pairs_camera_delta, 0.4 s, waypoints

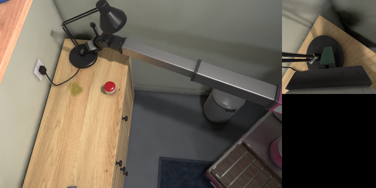R -309 -285 1410, -68 2 73, 64 -46 61, 0. Camera 1199, -2 -42 -91

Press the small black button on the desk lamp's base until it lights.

position x=+0 y=+3 z=+6 grip=+1
